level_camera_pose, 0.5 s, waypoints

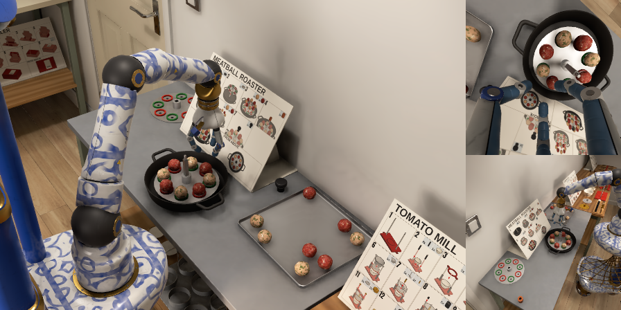R -70 1071 1431, -2 100 0, -61 -1 79, 42, tips 0 -29 146, 25 15 146, -25 14 147. Base. Camera 1235, 0 61 79, 100 0 0
R483768608498600500439499579042t500500500i500500500m500500500 B500500500

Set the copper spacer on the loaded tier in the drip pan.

R482768608499600500439499579042t500501500 B500546500
